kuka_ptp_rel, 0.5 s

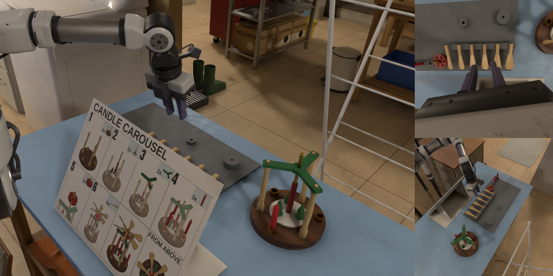R joints -75 104 85 114 88 80 -53, 721 139 222, 26 6 -96, 22 -98 0, 29. Torso joints 676. Base. Camera 199 -473 685, 60 57 -56, 71 -70 5

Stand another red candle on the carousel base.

PTP_REL {A1 -8.60, A2 -3.59, A3 2.60, A4 -9.50, A5 0.10, A6 -0.56, A7 15.80}
